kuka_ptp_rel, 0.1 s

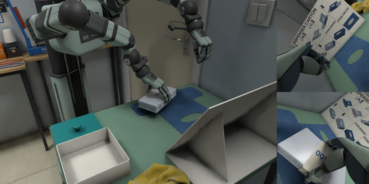R joints 109 16 54 106 44 27 -1, 524 -34 63, 0 20 -98, 100 -2 0, 81, tips 13 -13 102, 18 92 103, 3 91 105, -11 90 102. L joints 129 -14 -5 65 -23 -24 0, 663 46 221, 1 2 -100, -88 48 0, 0, tips 12 -35 104, 18 -43 106, 3 -41 105, -10 -42 102. Torso joints 714. Base. Camera 895 -732 516, -49 72 -48, 84 55 -4

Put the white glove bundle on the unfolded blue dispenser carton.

R: PTP_REL {A1 -1.06, A2 -4.27, A3 1.15, A4 -3.27, A5 4.47, A6 -0.41, A7 6.19}
R: GRIP(76.5)
